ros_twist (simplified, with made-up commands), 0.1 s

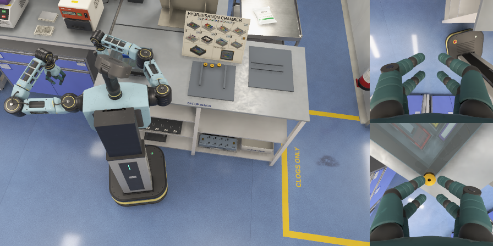R 494 105 106, 0 0 -100, -91 -42 0, 19, tips 18 -17 131, 19 18 131, -19 17 131, -19 -18 131. L 337 372 160, 0 0 -100, -26 -97 0, 21, tips 19 19 131, 19 -19 131, -19 -19 131, -19 18 131. Base. Camera -847 -199 1660, 48 -8 -88, -12 -99 3

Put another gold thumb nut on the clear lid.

right_twist: {linear: {x: 0.007, y: -0.235, z: 0.016}, angular: {x: -0.04, y: 0.06, z: -0.30}}
right_gripper: {position: 0.019}
right_thumb: {thumb_x: 0.000, thumb_y: 0.000, thumb_z: 0.000}
right_index: {index_x: 0.000, index_y: 0.000, index_z: 0.000}
right_middle: {middle_x: 0.000, middle_y: 0.000, middle_z: 0.000}
right_ring: {ring_x: 0.000, ring_y: 0.000, ring_z: 0.000}
left_twist: {linear: {x: 0.000, y: 0.000, z: 0.000}, angular: {x: 0.00, y: 0.00, z: 0.00}}
left_gripper: {position: 0.021}
left_thumb: {thumb_x: 0.000, thumb_y: 0.000, thumb_z: 0.000}
left_index: {index_x: 0.000, index_y: 0.000, index_z: 0.000}
left_middle: {middle_x: 0.000, middle_y: 0.000, middle_z: 0.000}
left_ring: {ring_x: 0.000, ring_y: 0.000, ring_z: 0.000}
cmd_vel: {linear: {x: 0.000, y: 0.000}, angular: {z: 0.00}}
